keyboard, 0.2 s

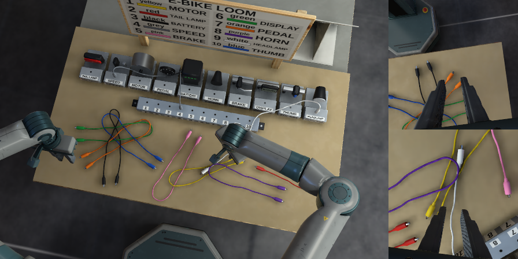R 114 1422 238, 1 100 -1, -57 1 82, 28. L -437 1276 194, -3 98 -18, -98 1 19, 29. Base. Camera 2308, -1 98 22, 100 1 0

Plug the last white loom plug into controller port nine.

-
